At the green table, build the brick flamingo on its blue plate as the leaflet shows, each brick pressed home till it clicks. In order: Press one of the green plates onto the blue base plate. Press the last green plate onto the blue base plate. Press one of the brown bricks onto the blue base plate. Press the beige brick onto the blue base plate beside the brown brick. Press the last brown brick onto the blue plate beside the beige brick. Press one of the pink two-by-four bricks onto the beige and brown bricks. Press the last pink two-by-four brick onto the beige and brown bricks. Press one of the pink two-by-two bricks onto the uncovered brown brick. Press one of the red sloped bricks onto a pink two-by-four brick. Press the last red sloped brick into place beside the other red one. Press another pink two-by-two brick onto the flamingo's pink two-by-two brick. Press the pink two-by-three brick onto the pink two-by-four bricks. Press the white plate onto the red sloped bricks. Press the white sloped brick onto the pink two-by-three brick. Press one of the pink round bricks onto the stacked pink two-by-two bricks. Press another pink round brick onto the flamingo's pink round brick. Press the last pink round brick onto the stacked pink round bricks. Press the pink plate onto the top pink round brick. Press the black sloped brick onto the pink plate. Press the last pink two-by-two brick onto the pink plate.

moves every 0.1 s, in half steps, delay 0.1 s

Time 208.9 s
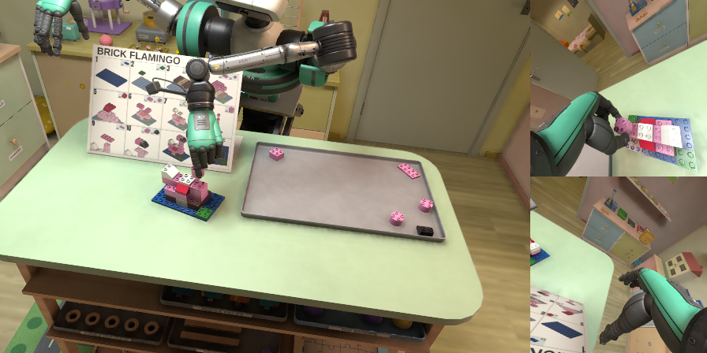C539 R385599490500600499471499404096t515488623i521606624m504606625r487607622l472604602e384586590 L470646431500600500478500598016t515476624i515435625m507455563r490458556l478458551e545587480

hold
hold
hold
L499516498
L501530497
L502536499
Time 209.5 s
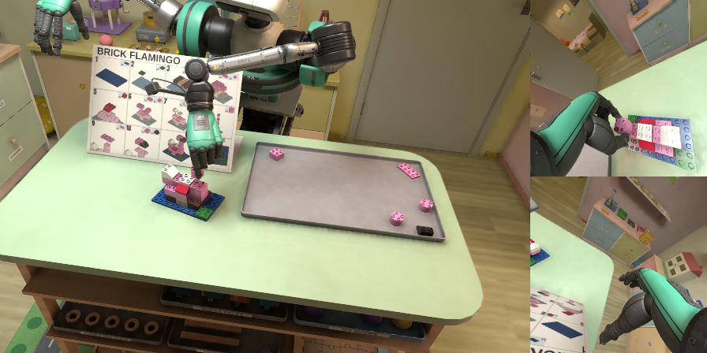C539 R385598491500600499471499404096t515488623i521606624m504606625r487607622l472604602e384586590 L470648431500600500478500598016t515476624i515435625m507455563r490458556l478458551e545588479

L502532499
L500520500e504496502
L497512499
L497508499
L499510498
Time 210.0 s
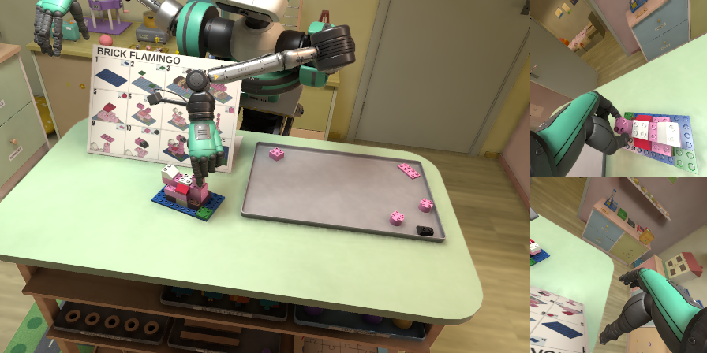C539 R385598490500600499471499404096t515488623i521606624m504606625r487607622l472604602e384586590 L470653431500600500478500598016t515476624i515435625m507455563r490458556l478458551e545589479

hold
hold
hold
hold
hold
L498502497
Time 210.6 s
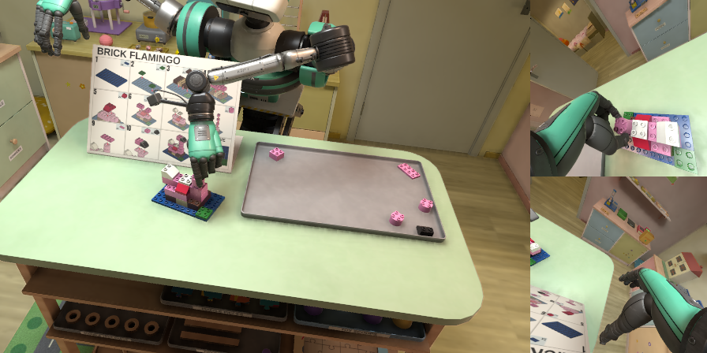C539 R385598491500600499471499404096t515488623i521606624m504606625r487607622l472604602e384586590 L470654431500600500478500598016t515476624i515435625m507455563r490458556l478458551e545589479

L498498497
L498498497500502500500
L498500497500504500500
L500506496
L498512497
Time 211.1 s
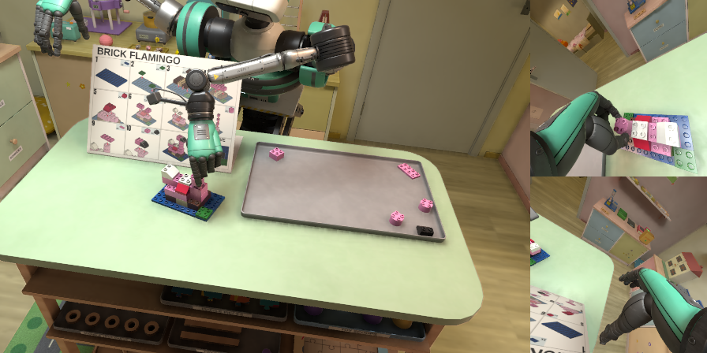C539 R385598490500600499471499404096t515488623i521606624m504606625r487607622l472604602e384586590 L470653431500600500480500598016t515476624i515435625m507455563r490458556l478458551e545589479

L499512498
Lt503482496
L499508498
hold
hold
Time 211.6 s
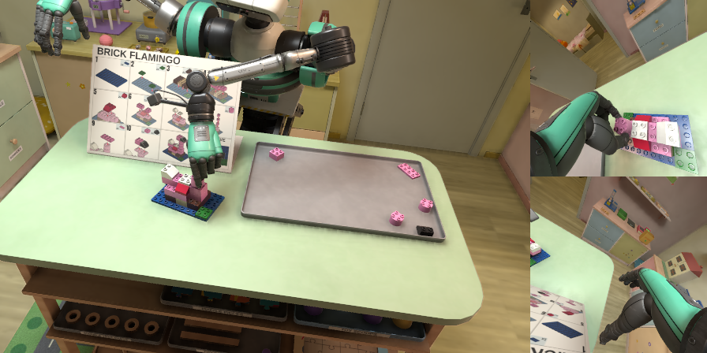C539 R385598491500600499471499404096t515488623i521606624m504606625r487607622l472604602e384586590 L470654431500600500480500598016t515476624i515435625m507455563r490458556l478458551e545590479

L499502498
L499498498
L499498498500496500500
L500502500500494500500
L500508500
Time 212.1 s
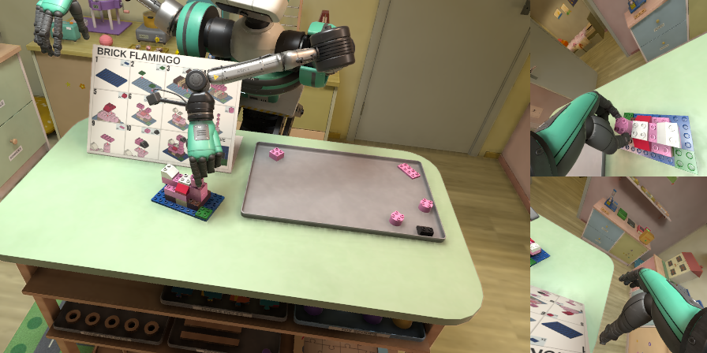C539 R385598490500600499471499404096t515488623i521606624m504606625r487607622l472604602e384586590 L470653431500600500479500598016t516476624i515435625m507455563r490458556l478458551e545589479

L500512500
L499512498
hold
hold
hold
hold
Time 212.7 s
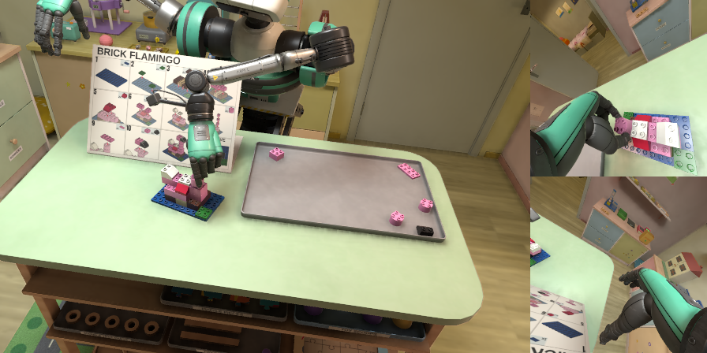C539 R385598491500600499471499404096t515488623i521606624m504606625r487607622l472604602e384586590 L470653431500600500478500597017t516476624i515434625m507455563r490458556l478458551e545590479

L501506497t500491498i501509498
L501504497t501500500i500501500
L499502498t500501500i500499500
Lt500501500i500499500
Lt500502500i500498500
L501498497t500503500i500498500
L501480497t499505500i500494500m500501504r500500503l500501501
L501462497t499502500m500501506r500501504l501502505e503478510
L499470498i500496500m500500506r500503504l500501504e502478511
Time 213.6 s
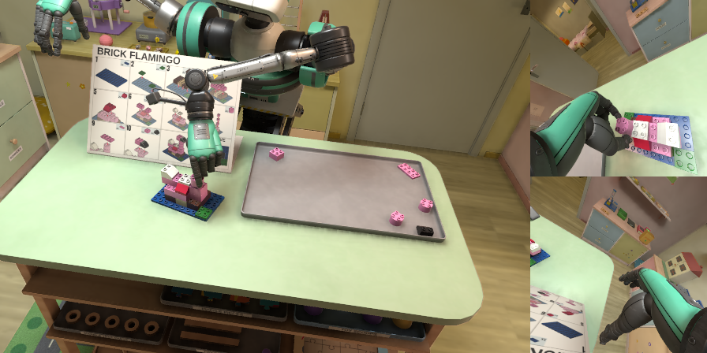C539 R385598490500600499471499404096t515488623i521606624m504606625r487607622l472604602e384586590 L470650431500600500478500597025t516481624i515428626m507456565r490458558l478459552e545588479

L497490499m499500506r500501505l500501503
Lm499501505r500501505l500500502
Lr500500504
Lm500500502l501500502
Lr500500501
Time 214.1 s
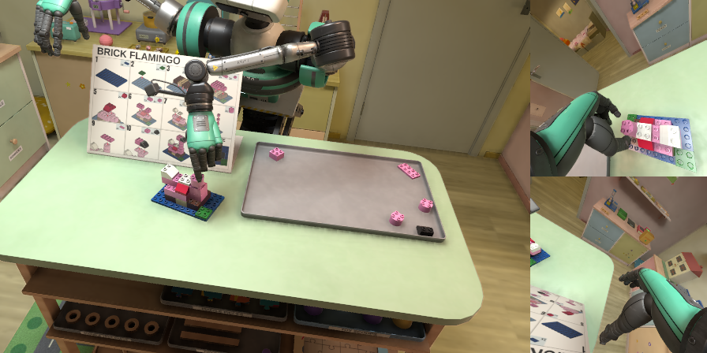C539 R385598490500600499471499404096t515488623i521606624m504606625r487607622l472604602e384586590 L470647431500600500478500597025t515481624i515426626m506457574r490460565l479460558e545587480

Lt500497500i500503500r500500501l501501502
Lt500492500i500509500
L500502496t499488500i500513500l500500501
Lt500489500i501513500
Lt500491500i500507500
Lt500497500i500504500
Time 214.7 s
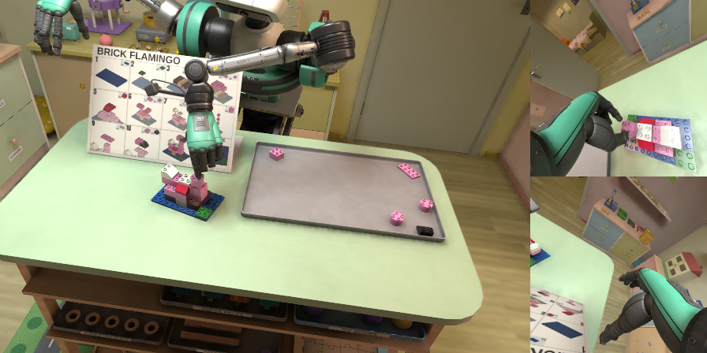C539 R385598490500600499471499404096t515488623i521606624m504606625r487607622l472604602e384586590 L470647431500600500478500597006t515469624i516440626m506456574r490460566l479461559e545587480

Lt500497500
Lt500497499i501506498r500500499
Lt500498500i500501500r500499500
L499504498i500499500r500499500
L499506498r500500501
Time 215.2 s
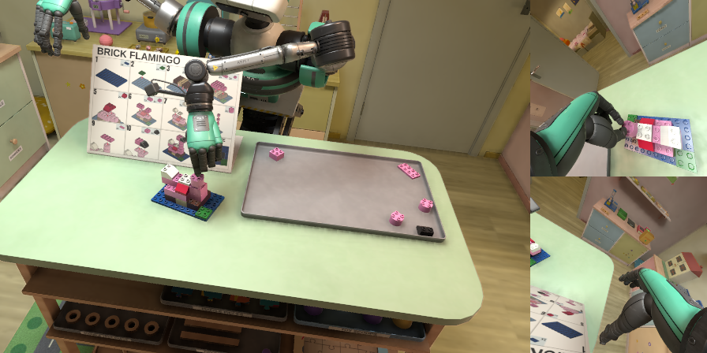C539 R385598490500600499471499404096t515488623i521606624m504606625r487607622l472604602e384586590 L470647431500600500478500597000t515464624i516443626m506456574r490459566l479461559e545587480

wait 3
L501504497r500500499
hold
hold
L499504498
hold
L499504498
hold
L499506498
L499510498
